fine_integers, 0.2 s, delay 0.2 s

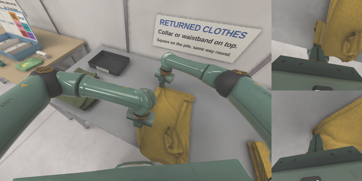R 585 -215 47, 0 -1 -100, -68 -73 0, 2. L 307 -38 97, -1 0 -100, -42 -91 0, 3. Base. Head -4 52. Camera 135 -5 586, 61 -4 -79, -7 -100 0
58543,-21514,4656,29195,-11452,9,180,30749,-3771,9663,30679,-6701,-204,319,0,0,0,-698,9075

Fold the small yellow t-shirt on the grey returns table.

57799,-23138,5232,30288,-8074,-58,0,28828,-7712,11191,30501,-7175,-159,5,5,15,1,-698,9080
